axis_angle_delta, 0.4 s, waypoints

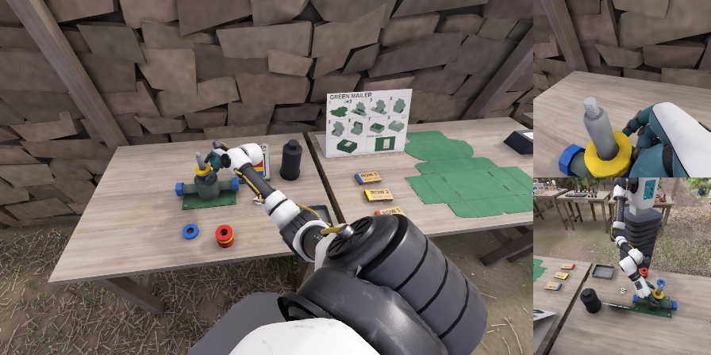R 622 -312 139, 33 63 -71, 89 -46 0, 47, tips 15 5 125, 15 89 125, 6 44 74, -10 40 66, -21 39 59. Head -45 47. Camera 51 -60 737, 47 -48 -74, -71 -70 0

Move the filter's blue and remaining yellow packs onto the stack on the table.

position: 0.1 0.3 0.0; rotation: 0.24 -0.25 -0.94 0.1; gripper: 4.3; thumb: 0.0 0.3 0.0; index: 0.0 -0.5 0.0; middle: 0.0 0.0 0.0; ring: 0.0 0.1 -0.1; little: 0.0 0.0 0.0
head: 0.1 0.0
